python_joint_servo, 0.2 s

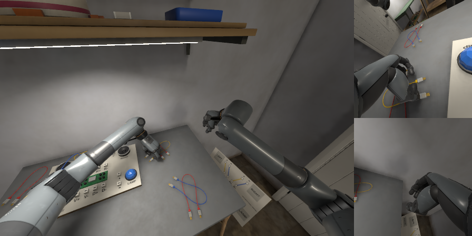R joints 32 49 -28 124 34 -81 56, 592 -150 1083, 13 17 -98, 99 0 13, 22, tips 17 27 124, 25 66 125, 6 66 124, -13 40 66. L joints 43 37 -37 78 90 -88 -80, 569 143 880, 1 0 -100, 40 92 0, 12, tips 18 -26 107, 26 -65 109, 6 -44 75, -13 -41 66. Torso joints 702. Base. Head 0 36. Camera 138 0 1473, 81 0 -59, 0 -100 0
right.servo_j([0.559, 0.857, -0.484, 2.166, 0.595, -1.416, 0.985])
right.gripper.move(0.022)
right.move_thumb(0.017, 0.027, 0.124)
right.move_index(0.025, 0.066, 0.125)
right.move_middle(0.006, 0.066, 0.124)
right.move_ring(-0.013, 0.040, 0.066)
left.servo_j([0.757, 0.651, -0.650, 1.359, 1.579, -1.538, -1.401])
left.gripper.move(0.012)
left.move_thumb(0.018, -0.026, 0.107)
left.move_index(0.026, -0.065, 0.109)
left.move_middle(0.006, -0.044, 0.075)
left.move_ring(-0.013, -0.041, 0.066)
torso.move(0.702)
base.move(0.000, 0.000, 0.000)
head.move(0.002, 0.629)

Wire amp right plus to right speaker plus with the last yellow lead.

right.gripper.move(0.023)
right.move_thumb(0.016, 0.027, 0.124)
right.move_index(0.026, 0.067, 0.125)
right.move_ring(-0.013, 0.040, 0.067)
left.servo_j([0.757, 0.652, -0.649, 1.361, 1.579, -1.537, -1.399])
left.gripper.move(0.011)
left.move_thumb(0.017, -0.026, 0.107)
left.move_index(0.026, -0.066, 0.109)
left.move_middle(0.006, -0.044, 0.074)
left.move_ring(-0.013, -0.041, 0.067)
